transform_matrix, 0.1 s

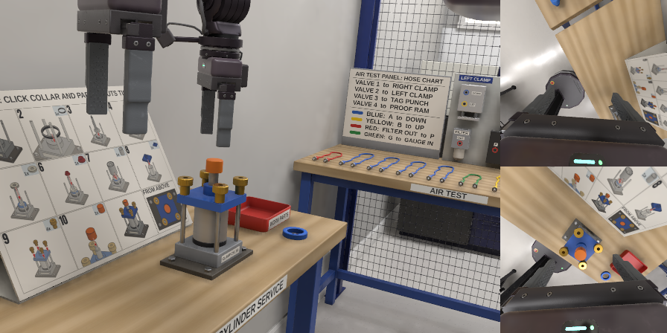R 487 -69 218, 0 0 -100, 71 -71 0, 110. L 392 273 287, 0 0 -100, 86 -50 0, 110. Base. Camera 26 678 358, 45 -87 -21, -88 -48 8
right matrix: 0.706 0.708 0.000 0.487 0.708 -0.706 0.004 -0.069 0.003 -0.003 -1.000 0.218; gripper: 0.110
left matrix: 0.505 0.863 0.003 0.392 0.863 -0.505 -0.001 0.273 0.001 0.003 -1.000 0.287; gripper: 0.110
base: 0.000 0.000 0.000

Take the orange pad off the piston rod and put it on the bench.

right matrix: 0.706 0.709 -0.001 0.487 0.709 -0.706 0.003 -0.070 0.001 -0.003 -1.000 0.218
left matrix: 0.505 0.863 0.002 0.393 0.863 -0.505 0.000 0.273 0.001 0.002 -1.000 0.288
